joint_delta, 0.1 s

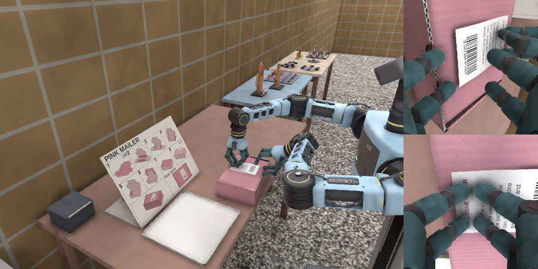R joints 91 26 -90 71 90 -91 -123, 566 -139 95, 0 0 -100, -98 21 0, 3, tips 19 -9 131, 19 11 131, -19 10 131, -19 -9 130. L joints 81 3 -92 107 32 -92 -89, 458 -115 114, 73 -16 -66, 65 -13 75, 38, tips 19 23 131, 19 -32 130, -19 -23 131, -19 23 131. Torso joints 600. Base. Camera 449 934 789, 22 -86 -46, -97 -24 -2

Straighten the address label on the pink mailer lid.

R496499499495499504495503t500495502i500499500r500496502 L499500502570505438535492t500500500i500507501m500500500r500500500
